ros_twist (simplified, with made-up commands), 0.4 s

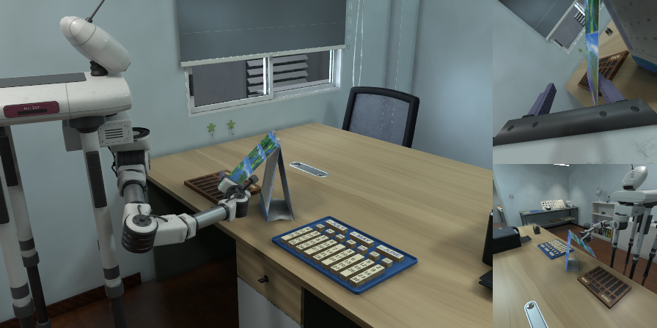R 588 -2 930, 23 97 3, 77 -17 -61, 76. Base. Camera 89 -1506 1558, 33 88 -34, 93 -36 -3

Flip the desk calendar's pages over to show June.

twist: {linear: {x: -0.080, y: 0.016, z: 0.202}, angular: {x: 0.30, y: 0.52, z: 0.05}}
gripper: {position: 0.077}
cmd_vel: {linear: {x: 0.000, y: 0.000}, angular: {z: 0.000}}
